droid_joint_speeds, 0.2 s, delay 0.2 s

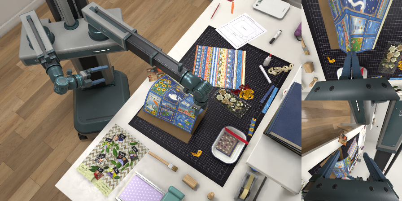R joints -20 14 16 63 -98 -5, 349 164 1031, -44 77 -45, -24 39 89, 76. L joints 39 149 149 1 -90 10, 595 607 901, 0 -1 -100, -75 66 -1, 2. Torso joints 650. Camera 1182 332 2179, -48 3 -87, 16 99 -5

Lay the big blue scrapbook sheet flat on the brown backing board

[0.00, -0.001, -0.001, 0.00, 0.00, 0.00, 0.05, 0.00, 0.000, 0.000, 0.00, 0.00, 0.00, 0.98, -0.098]
